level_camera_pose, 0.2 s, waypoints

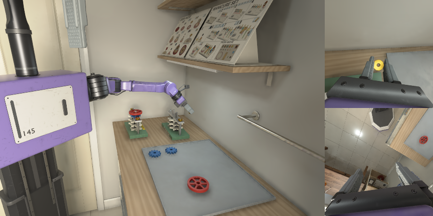R -148 -9 241, 0 100 0, 55 0 84, 94. L 189 391 1169, 70 71 -1, 3 -4 -100, 28. Base. Camera 572, 0 30 95, 100 -1 0
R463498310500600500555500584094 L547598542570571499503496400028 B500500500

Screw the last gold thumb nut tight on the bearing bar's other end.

L541594559565576500504497400001
